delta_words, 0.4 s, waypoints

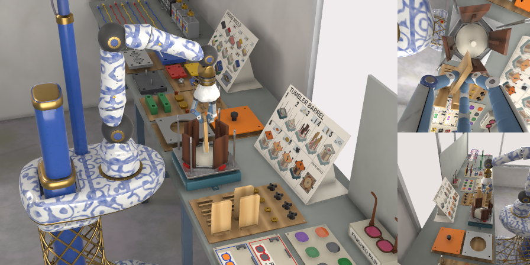R 31 1083 1824, 0 100 0, 100 0 8, 7, tips 0 -18 147, 7 5 144, -6 5 145. Base. Camera 1349, 0 53 85, 100 0 0

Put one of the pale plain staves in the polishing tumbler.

R right 2 up 38 away 60 cw 42 close 7t500514493i490493493m511492492 B500500500
